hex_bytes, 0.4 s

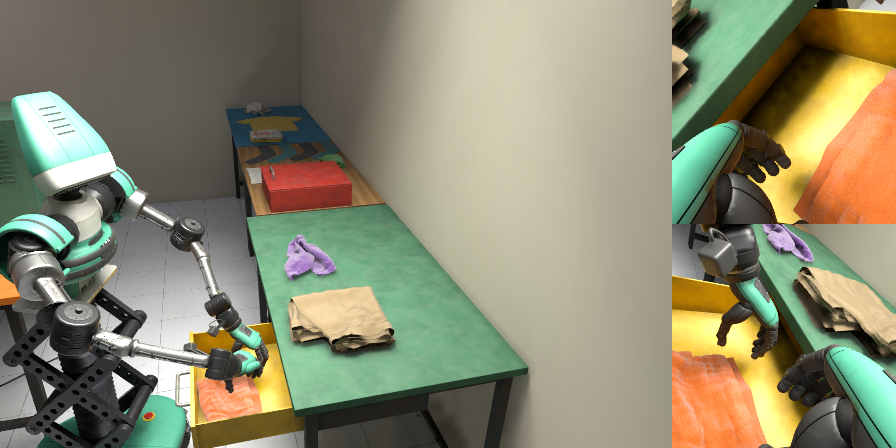R -257 1014 1118, -10 97 20, 44 -14 89, 52, tips 15 13 124, 21 80 125, 4 80 125, -13 81 122, -28 83 109. L -265 1114 1294, -10 99 -5, -99 -10 11, 52, tips 15 -14 124, 21 -80 126, 4 -81 126, -13 -81 122, -28 -83 110. Base. Camera 1841, 0 43 90, 100 -1 0

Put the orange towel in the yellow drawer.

80080080080080080074D8008008008008008008008008008008008008008008008257DF8E380080080075B800800800800800800800800800800800800800800800800800800
